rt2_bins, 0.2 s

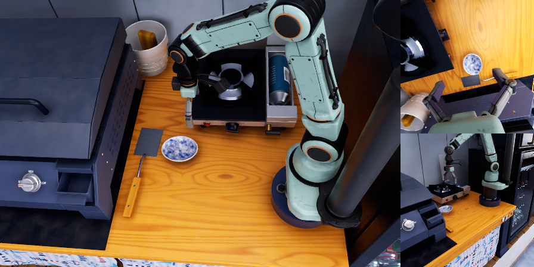R 287 -131 206, 0 0 -100, 3 100 0, 92. Camera 157 408 909, 12 -55 -83, -99 -9 -9

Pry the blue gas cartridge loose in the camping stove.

0 114 120 125 130 126 107 0
